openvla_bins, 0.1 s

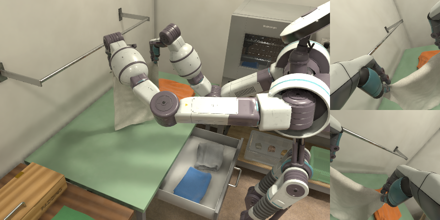R -58 -291 1615, -9 72 69, -38 -67 64, 0, tips 22 47 154, 30 66 156, 6 63 154. L -278 -239 1542, -8 72 69, 37 66 -65, 0, tips 23 -45 153, 35 -63 155, 7 -60 153. Base. Camera 1938, 1 -82 -57

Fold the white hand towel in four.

128 128 128 128 128 128 0 128 128 128 128 128 128 128 128 128 128 128 128 128 128 128 0 128 128 128 128 128 128 128 128 128 128 128 128
